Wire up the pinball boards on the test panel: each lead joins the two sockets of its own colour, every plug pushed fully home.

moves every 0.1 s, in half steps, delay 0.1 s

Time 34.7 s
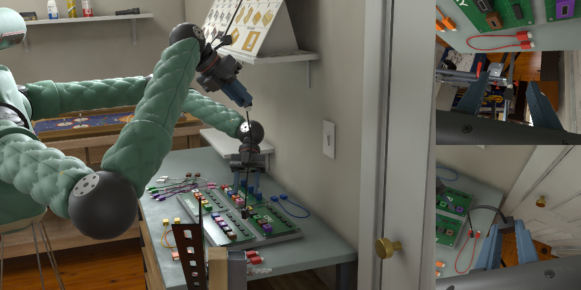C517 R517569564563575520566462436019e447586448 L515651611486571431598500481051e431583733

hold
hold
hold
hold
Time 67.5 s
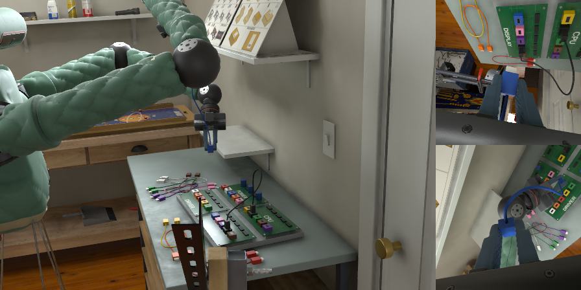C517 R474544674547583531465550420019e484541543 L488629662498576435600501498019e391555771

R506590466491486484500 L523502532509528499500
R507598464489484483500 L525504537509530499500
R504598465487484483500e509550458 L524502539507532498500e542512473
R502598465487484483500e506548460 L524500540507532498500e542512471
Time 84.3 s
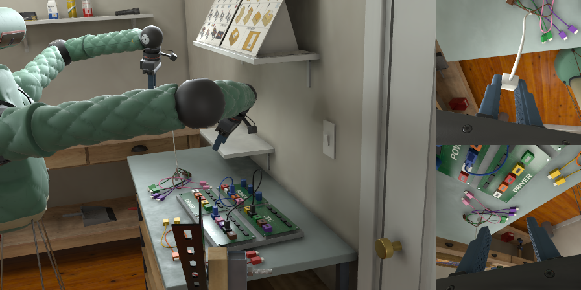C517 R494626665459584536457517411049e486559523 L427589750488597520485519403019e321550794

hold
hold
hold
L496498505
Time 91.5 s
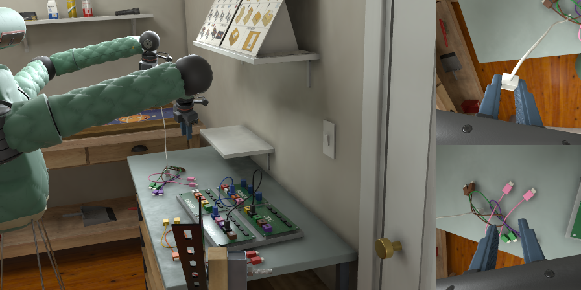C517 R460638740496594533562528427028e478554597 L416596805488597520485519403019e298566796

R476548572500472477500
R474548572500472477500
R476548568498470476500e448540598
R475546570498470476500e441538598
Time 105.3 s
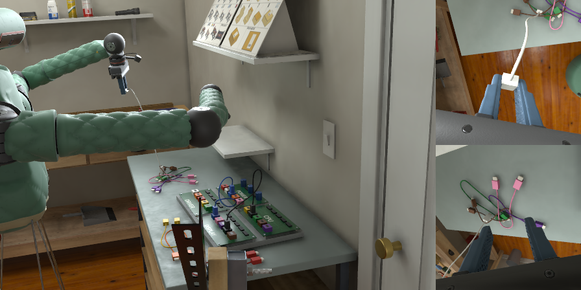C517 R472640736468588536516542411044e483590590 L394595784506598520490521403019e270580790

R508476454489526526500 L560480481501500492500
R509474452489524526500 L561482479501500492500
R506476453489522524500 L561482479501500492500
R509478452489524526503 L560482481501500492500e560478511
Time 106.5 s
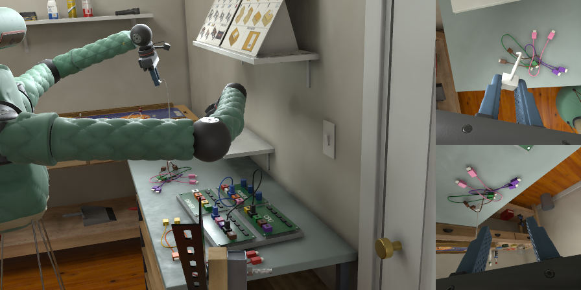C517 R479626706440572536451502413048e489591561 L432586773521595521494523403019e304570797

R498492489496504505500 L503494497
hold
hold
L499496496
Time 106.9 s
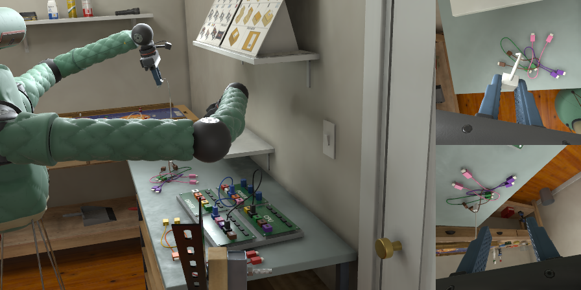C517 R478625705439571535449500414048e489591560 L433586773522595521494523403019e305570797

hold
hold
hold
R499496497 L497496497
L499502497
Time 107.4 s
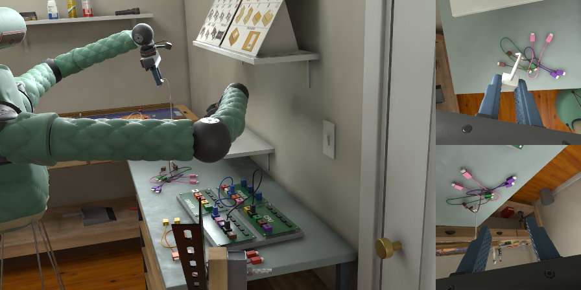C517 R479625705439571535449500414048e489591560 L433586773522595521494523403019e305570797

L502508501
L506516502
L511522504
L524520509
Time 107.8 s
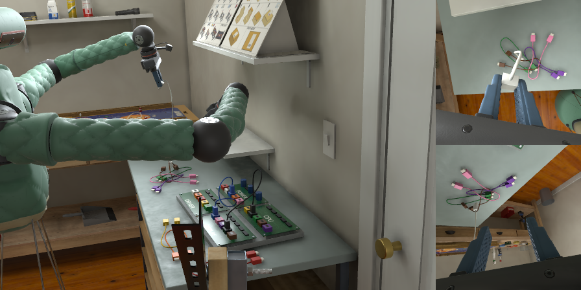C517 R479625705439571535449500414048e489591560 L434589774522595521494523403019e305570797

L535514515
L543504517e544488501
L549498518e551490501
L549494518e555494501
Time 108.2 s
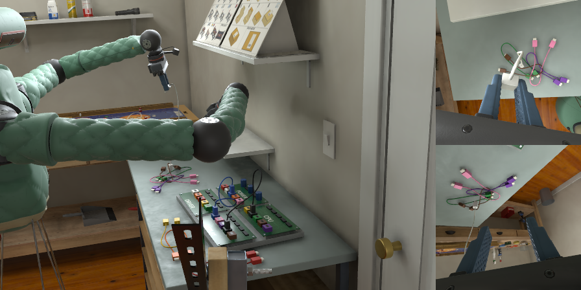C517 R479625705439571535449500414048e489591560 L443593778522595521494523403019e313569797

L545496516e553496500
L532496512e540498500
L518496504e532498499
L506494500
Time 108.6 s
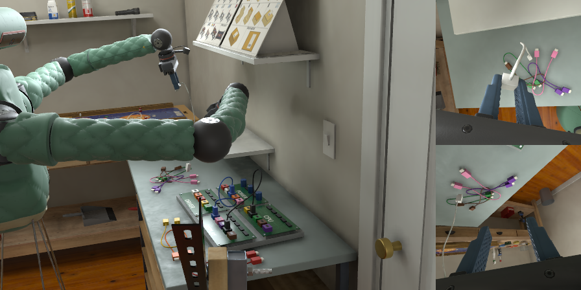C517 R479625705439571535450500414048e489591560 L451593782521595521494523403019e318568797

L501494498
hold
hold
hold
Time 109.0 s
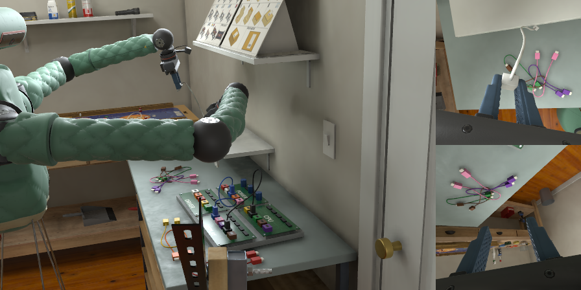C517 R479625705439571535449500414048e489591560 L452593782522595521494523403019e319568797

hold
hold
hold
hold
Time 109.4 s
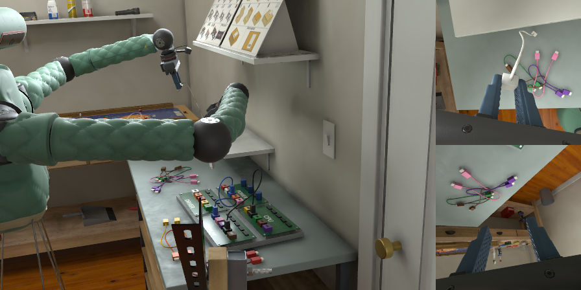C517 R479625705439571535449500414048e489591560 L452593782522595521494523403019e319568797

hold
hold
hold
hold
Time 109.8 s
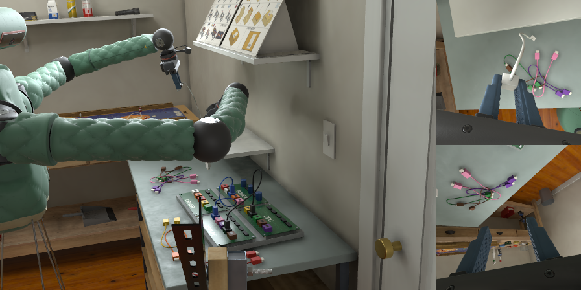C517 R479625705439571535449500414048e489591560 L452593782522595521494523403019e319568797

hold
hold
hold
hold
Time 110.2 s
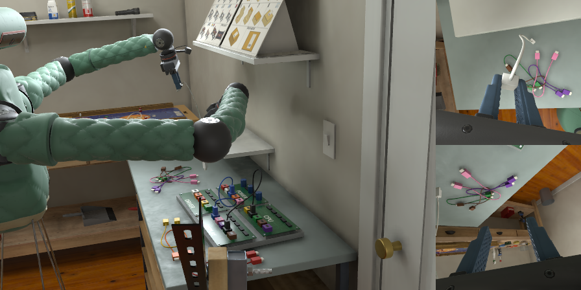C517 R479625705439571535449500414048e489591560 L452593782522595521494523403019e319568797

L496480488
L494462476
L489434464
L488412455
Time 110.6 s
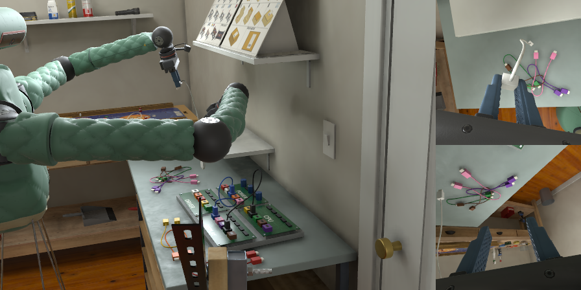C517 R479625705439571535449500414048e489591560 L452589780522595521494523403019e320567797

L487400448e536466494
L485400446e537460492
L484402439
L481412434
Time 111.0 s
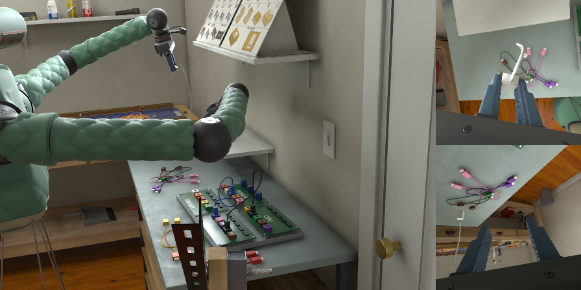C517 R479625705439571535449500414048e489591560 L449567769522595521494523403019e326558795

L481426429
L480438425
L480450425
L481454427e529468489
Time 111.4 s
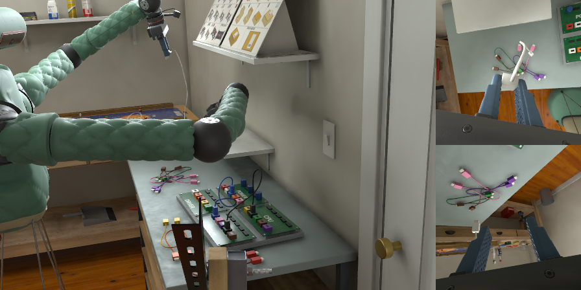C517 R479625705439571535449500414048e489591560 L445553756522595521494523403019e330553794

L480456431e519458488
L482460438e516456486
L484470443e513460488
L486478450e509464488
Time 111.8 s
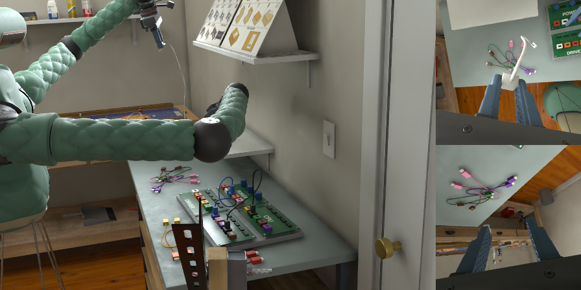C517 R479625705439571535449500414048e489591560 L441545741522595521494523403019e333544791

L489488460e510476491
L491494467
L494498476
L495498485
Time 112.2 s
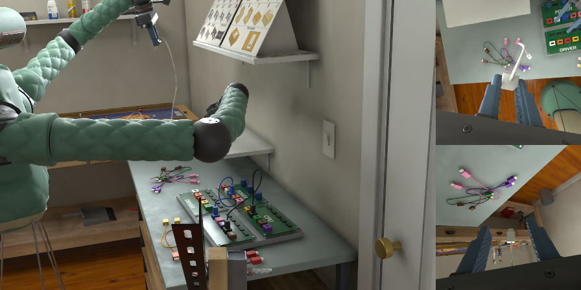C517 R479625705439571535449500414048e489591560 L439542733522595521494523403019e333538789

L497496490
hold
hold
hold
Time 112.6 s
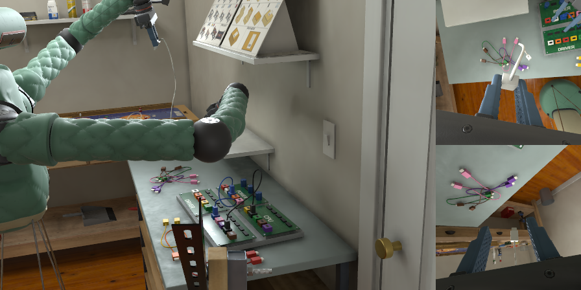C517 R479625705439571535449500414048e489591560 L439542731522595521494523403019e334537789

hold
hold
hold
hold
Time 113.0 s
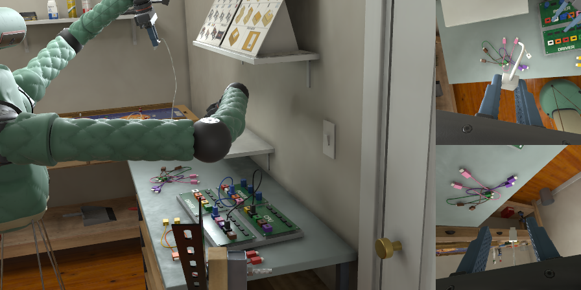C517 R479625705439571535449500414048e489591560 L439542731522595521494523403019e334537789

hold
hold
hold
hold
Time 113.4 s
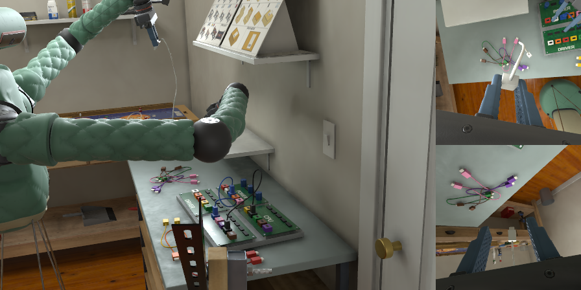C517 R479625705439571535449500414048e489591560 L439542731522595521494523403019e334537789

hold
hold
hold
hold
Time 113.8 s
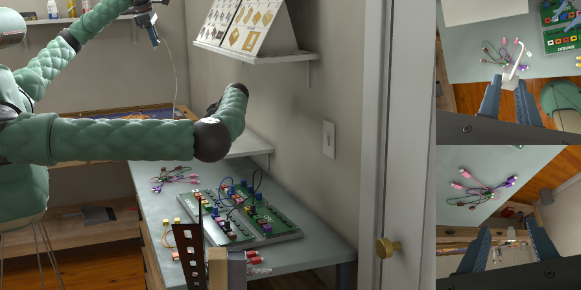C517 R479625705439571535449500414048e489591560 L439542731522595521494523403019e334537789

hold
hold
hold
hold
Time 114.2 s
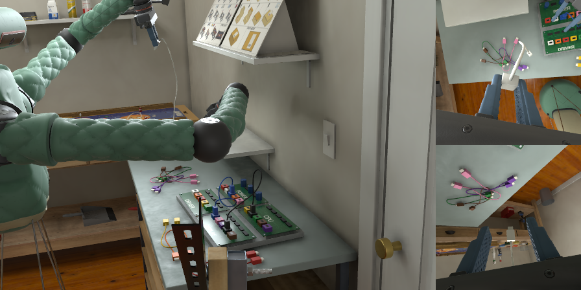C517 R479625705439571535449500414048e489591560 L439542731522595521494523403019e334537789

hold
hold
hold
hold
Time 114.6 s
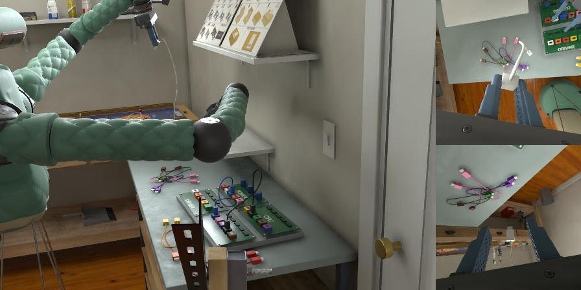C517 R479625705439571535449500414048e489591560 L439542731522595521494523403019e334537789

R485500505500502500500
R469506516500506500500
R451512531501510498500
R437514539501512498500
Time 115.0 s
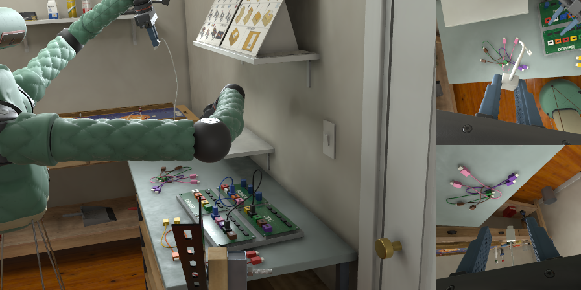C517 R473627709441571538446500416048e489591562 L439542731522595521494523403019e334538789

R431514545502512501500
R431514545502512501500
R448512532500510500500
R463506519500506500500
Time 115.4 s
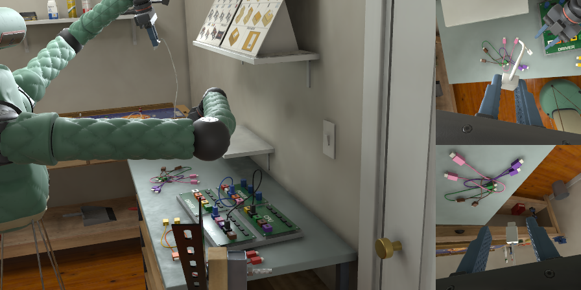C517 R460630718444571543440500420048e488592567 L439542731522595521494523403019e334537789

R480502508
R494498500
hold
hold
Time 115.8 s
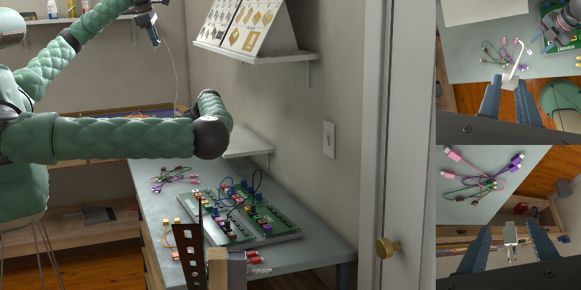C517 R457631720444571544438500422048e488592569 L439542731522595521494523403019e334537789

R492496504498500506500
R485498512495500513497
R474500520494500517500
R468498525493498514495
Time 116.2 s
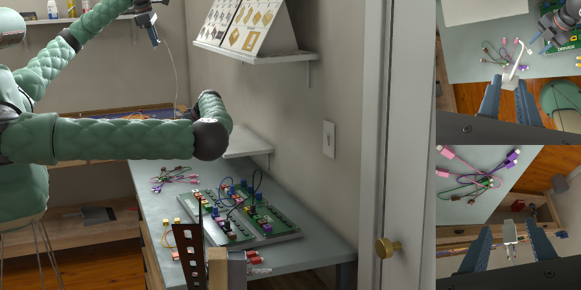C517 R454632723439567542438492422045e487595573 L439542731522595521494523403019e334537789

R472496520
R478496513499500502496
R488496504
hold
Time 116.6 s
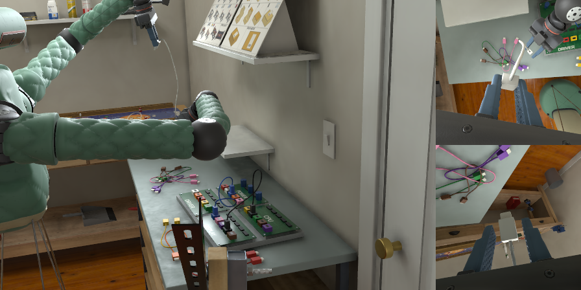C517 R450632727436566540439489421036e486595577 L439542731522595521494523403019e334537789

hold
R499496497500500500464
hold
hold
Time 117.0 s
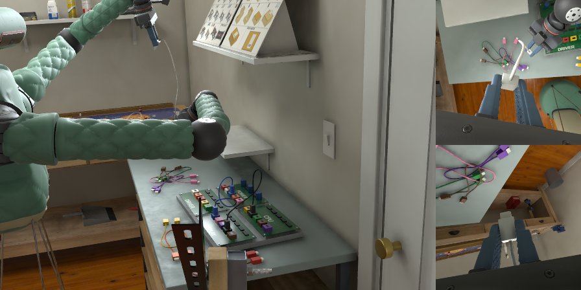C517 R450632727436566540439489421019e486595578 L439542731522595521494523403019e334537789

hold
R502496494 L499504491501498498500
R510496491501496498500 L503520486499498496500
R525496484501490496500 L509546480498496493500
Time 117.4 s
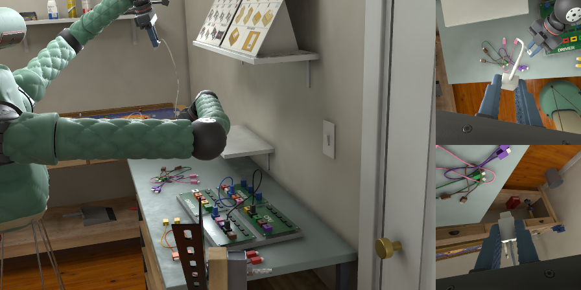C517 R451631726436566539440489421019e486595578 L439545730523595521495523403019e334538789

R540496478500484494500 L514572473500494489500
R554496473501478492500 L518590468498492487500e505532508
R562496469502474490500 L519596466497490484500
R565494466502474490500 L517596464497490484500
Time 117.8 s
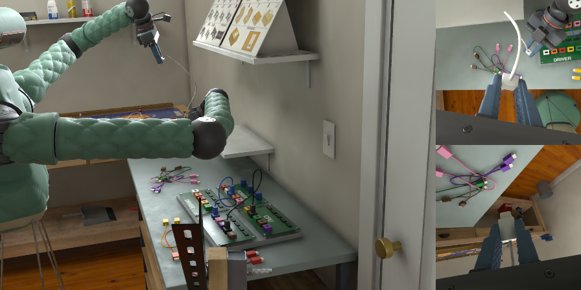C517 R460631722435569531451492413019e486594578 L443561725529593522502522403019e334543791

R566494464501472492500 L518598462497492484500
R566494464500472494500 L520596463497492484500e519538507
R567494467500472494500 L520598463497492484500e522534504
R567494467502472494500 L518598462497492484500e526536503
